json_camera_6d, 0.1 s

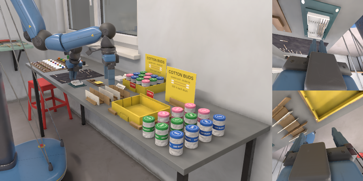R -126 -54 1243, 0 95 32, 28 31 -91, 94. L -412 -88 1708, -24 75 61, -81 20 -56, 13. Base. Camera 511, -1 -95 -32
{"right": {"position": [-0.126, -0.054, 1.243], "rotation": [0.961, -0.094, 0.261, 0.277, 0.309, -0.910], "gripper": 0.094}, "left": {"position": [-0.412, -0.088, 1.708], "rotation": [0.539, 0.630, -0.559, -0.808, 0.197, -0.556], "gripper": 0.013}, "base": [0.000, 0.000, 0.000]}

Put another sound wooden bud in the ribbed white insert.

{"right": {"position": [-0.126, -0.054, 1.243], "rotation": [0.961, -0.095, 0.261, 0.277, 0.308, -0.910], "gripper": 0.094}, "left": {"position": [-0.445, -0.100, 1.742], "rotation": [0.539, 0.631, -0.559, -0.808, 0.198, -0.556], "gripper": 0.013}, "base": [0.000, 0.000, 0.000]}
